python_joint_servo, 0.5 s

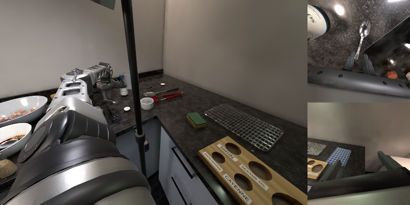R joints 93 134 -21 135 -62 68 1, 223 -381 420, 95 -12 -29, 2 -91 42, 110. L joints -54 90 51 35 -98 83 -114, 190 805 44, -11 17 -98, -86 -52 1, 25. Torso joints 407. Base. Head 55 32. Camera 92 73 402, 49 69 -53, 82 -57 0
right.servo_j([1.615, 2.346, -0.361, 2.364, -1.083, 1.184, 0.010])
right.gripper.move(0.110)
left.servo_j([-0.950, 1.565, 0.888, 0.603, -1.715, 1.454, -1.988])
left.gripper.move(0.025)
torso.move(0.407)
base.move(0.000, 0.000, 0.000)
head.move(0.960, 0.559)

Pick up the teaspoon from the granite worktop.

right.servo_j([1.617, 2.347, -0.365, 2.367, -1.084, 1.182, 0.011])
left.servo_j([-1.164, 1.703, 0.464, 0.407, -1.075, 1.247, -2.126])
torso.move(0.408)
